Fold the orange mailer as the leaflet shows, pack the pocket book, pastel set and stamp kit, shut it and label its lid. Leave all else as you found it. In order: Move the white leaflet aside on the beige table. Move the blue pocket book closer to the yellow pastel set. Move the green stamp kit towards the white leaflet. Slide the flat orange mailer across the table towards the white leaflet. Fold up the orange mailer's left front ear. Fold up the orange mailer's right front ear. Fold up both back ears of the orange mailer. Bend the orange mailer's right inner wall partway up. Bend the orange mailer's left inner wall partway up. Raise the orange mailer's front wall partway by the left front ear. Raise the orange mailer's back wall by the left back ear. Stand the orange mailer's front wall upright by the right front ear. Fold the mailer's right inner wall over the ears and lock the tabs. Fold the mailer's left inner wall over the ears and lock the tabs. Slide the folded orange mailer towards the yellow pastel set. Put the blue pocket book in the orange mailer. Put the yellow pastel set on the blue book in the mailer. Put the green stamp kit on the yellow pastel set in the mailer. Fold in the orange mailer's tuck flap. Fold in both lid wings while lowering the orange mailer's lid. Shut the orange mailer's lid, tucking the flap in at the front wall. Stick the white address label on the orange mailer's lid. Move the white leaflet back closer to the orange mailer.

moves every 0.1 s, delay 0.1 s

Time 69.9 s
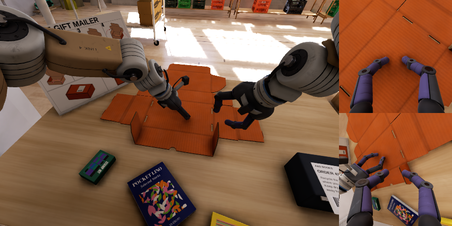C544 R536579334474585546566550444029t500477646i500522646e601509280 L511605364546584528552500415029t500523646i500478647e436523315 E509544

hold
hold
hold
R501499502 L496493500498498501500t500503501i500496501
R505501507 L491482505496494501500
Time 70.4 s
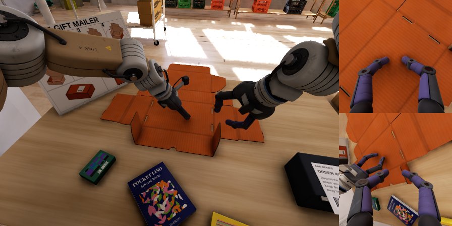C544 R536579335475585545566550444029t500477646i500522646e602508280 L511605364546584528552500415029t500523646i500478647e437523314 E509544

R513505521 L477479518492483499500t500501501i500498501
R521509536 L463485529487473498500t500498500i500501500
R526512545501500500500 L454491536484467496500t500498499i500502499
R527513545502500499500 L454492536484467495500
R527513545 L453492536485467493500i500502499
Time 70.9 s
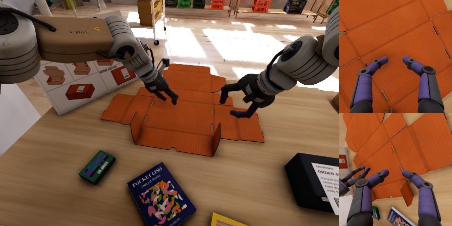C544 R546583350474586545566549444029t500477646i500522646e602513281 L495598377538588527580482443032t500524647i500476647e435521314 E509544

R528513546 L453492536486466491500
R527512545502501500500 L453494535488466489500
R527512545 L453493536491466487500
R524511540 L458491531494470487500
R520510535 L463492526496474489500
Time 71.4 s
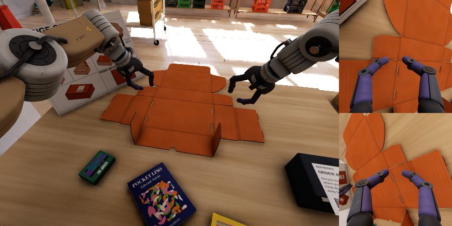C544 R560591374475585546566550444029t500477646i500522646e595521287 L472595396539587529591458503030t500524646i500477646e440531314 E509544

R517507529502500500500e457523515 L468494519497478490500e479512502
R508502516 L482497508498487494500e481505501
R502498504502500499500 L494497500e492502501
Le500503500
hold
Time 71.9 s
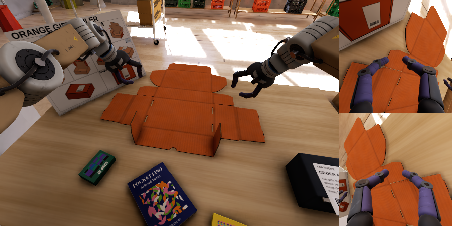C545 R566593384475585547567550445029t500477646i500522646e581528292 L462593404541584535582450527030t500524646i500477646e434536315 E509544

hold
L499499495
R500499495 L498499494
R500499494 L498499493
hold
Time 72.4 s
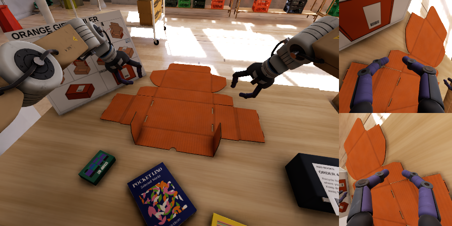C545 R566593384475584548567550445029t500477646i500522646e582528292 L462593404541584535582449527030t500524646i500477646e434536315 E509544

hold
hold
R498509495 L501510493504498499500e487493500
R496520494 L503520489509497498500e466492499
R495522494 L504519488508499500500e470500499
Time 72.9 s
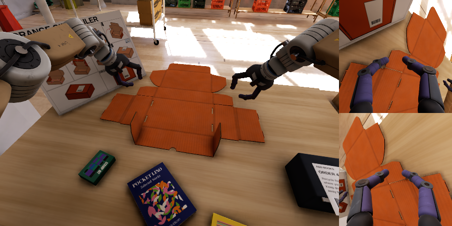C545 R565596383476584548567550445029t500477646i500522646e583528292 L462596403541582539581447526030t500524646i500477646e431533315 E509544

R495518496 L503515492504500501500
R495512497 L507510495
R494504499 L508503496
R493499498 L508500496
R492498498i500501500 L508499496
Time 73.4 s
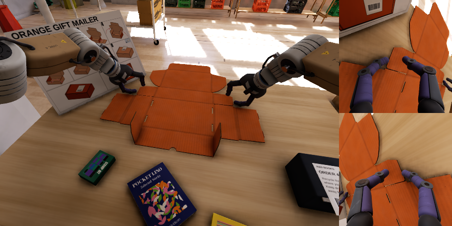C545 R562603383475584548567550445029t500477646i500522646e582532292 L465602401541580544581446523030t500524646i500477646e422533315 E509544

R497499495 L508498493499500500500
R503500491500499500500 L510499488497500500500
R509500487500498501500 L514499483494500500500
R512499485500498501500i500498500 L517500479493500500500i500504500
R512499485500498501500 L517499479494500500500
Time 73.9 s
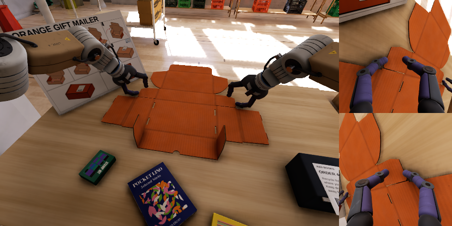C544 R564602381475584548568550446031t500477646i500525646e586531292 L469602397540583540581448527033t500524646i500474647e424532315 E509544

R510500487 L514500481i500505500
R509500490i500497500 L507500487
R508500493 L499500493i500506499
R506499496500499500500i500497501 L496500497
L497499499500499499500
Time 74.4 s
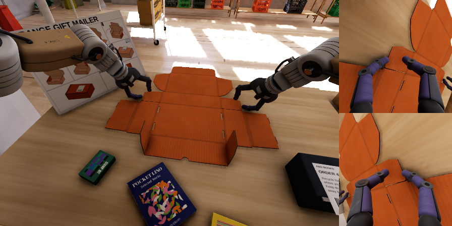C544 R569603377474584547568550447028t500477646i500522646e595529289 L471602392539584537581450529029t500524646i500478647e422529315 E509544

R501498498 Li500499500
Ri500501500 Li500498500
hold
Ri500502500
Ri500502500
R500498499 L499498499
hold
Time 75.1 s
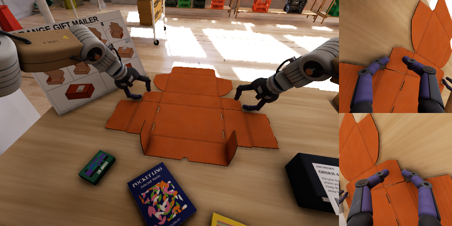C544 R570603377474584547569550448028t500477646i500522647e595529288 L471603392540584537581449529030t500524646i500478646e421529315 E509544

hold
R498499498 L501499498
R496499499 L502500497
R493499499 L504500497
R492499499i500501500 L506500497
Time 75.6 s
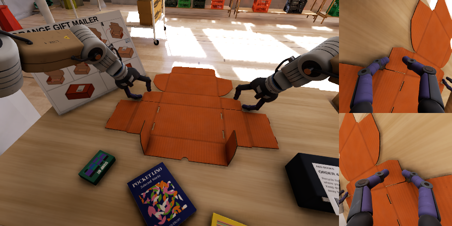C544 R569602377474584547569550448029t500477646i500522647e594529289 L472603392540584537581449529029t500524646i500478646e421530315 E509544

R493499499 L506499497i500499501
hold
R496497498 L504496497i500502501
R495492497i500496499 L504492496i500503500
R495486498i500495499 L504487497i500504500
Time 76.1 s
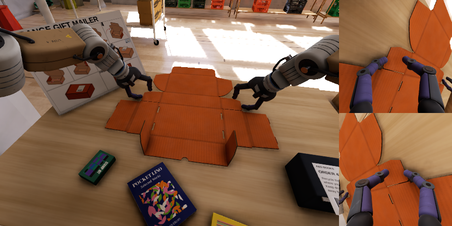C544 R567601378475585547569550447035t500477646i500528647e593529289 L473601392539584537581450529035t500524646i500472648e423529315 E509544

R494482498i500493499 L505482497i500507499
R492480499i500491498 L508480496i500509498
R490480499i500490498 L510479496i500510498
R492486499i500489498 L508486496i500512497
Ri500488498 Li500513497
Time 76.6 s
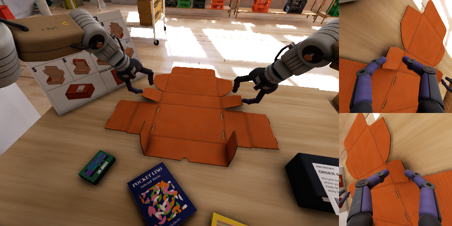C544 R565593378475585547569550447035t500477646i500528647e592524289 L475593392539584537581450530036t500524646i500471648e424525314 E509544

Ri500488498 L504499497i500514497
Ri500489498 Li500513497
Ri500489498 Li500513497
Li500513497
hold
